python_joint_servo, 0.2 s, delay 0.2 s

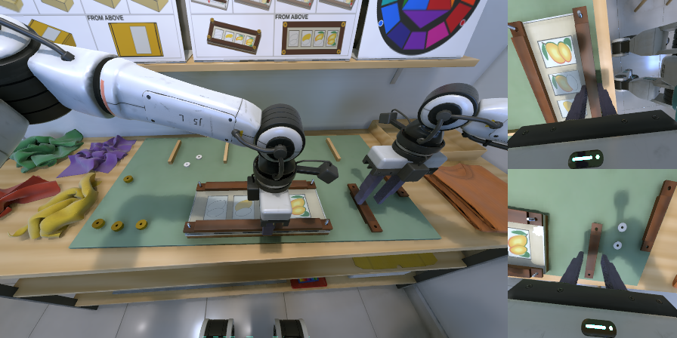R joints 102 66 -100 112 -86 89 45, 415 -314 57, 0 0 -100, 3 -100 0, 43. L joints 108 7 -103 105 -75 75 6, 343 -31 55, 0 1 -100, -100 -3 0, 25. Torso joints 272. Base. Head 0 46. Camera 151 0 442, 70 0 -72, 0 -100 0
right.servo_j([1.775, 1.148, -1.752, 1.963, -1.494, 1.547, 0.777])
right.gripper.move(0.043)
left.servo_j([1.880, 0.116, -1.805, 1.836, -1.313, 1.318, 0.103])
left.gripper.move(0.025)
torso.move(0.272)
base.move(0.000, 0.000, 0.000)
head.move(0.001, 0.798)

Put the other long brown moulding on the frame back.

left.servo_j([1.864, 0.111, -1.824, 1.844, -1.339, 1.298, 0.117])
left.gripper.move(0.018)
